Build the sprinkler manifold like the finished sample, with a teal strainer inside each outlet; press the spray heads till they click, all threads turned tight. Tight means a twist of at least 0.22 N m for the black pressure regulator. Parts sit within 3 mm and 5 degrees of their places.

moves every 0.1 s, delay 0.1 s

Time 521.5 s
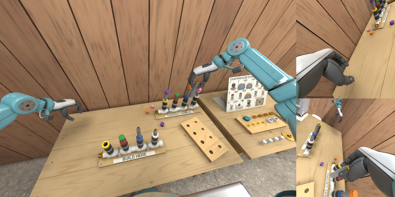C544 R566582359500600500406500535014t516531624i521560625m504561626e610555290 L399613334499600501468501405036t515479625i521428626m504427626e370563242

B497459579
B497459579
B497461577
B498462573
B498464569
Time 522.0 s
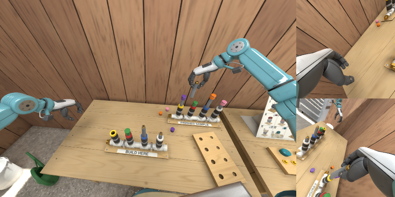C544 R566582359500600500406500535014t516531624i521560625m504561626e610555290 L399613334499600501468501405036t515479625i521428626m504427626e370563242

B498467564
B497471557
B497475550
B498479542
B499483533
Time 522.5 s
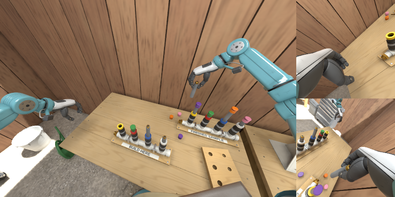C544 R566582359500600500406500535014t516531624i521560625m504561626e610555290 L399613334499600501468501405036t515479625i521428626m504427626e370563242

B499487524
B499492515
hold
hold
hold
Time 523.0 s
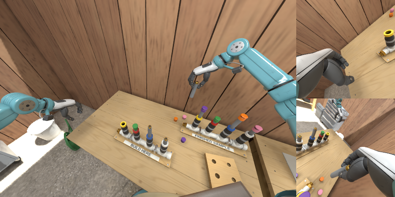C544 R566582359500600500406500535014t516531624i521560625m504561626e610555290 L399613334499600501468500405036t515479625i521428626m504427626e370563242

hold
hold
R493501498
R484503496
R471506492
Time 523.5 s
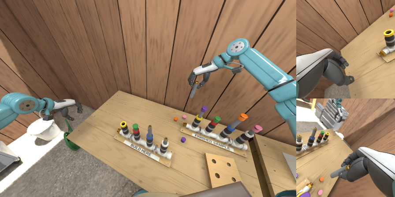C544 R565582359500600500406500535014t516531624i521560625m504560626e610555290 L399613334499600501468500405036t515479625i521428626m504427626e370563242

R460509489
R451511487
R447511486
R446512485
R446512485
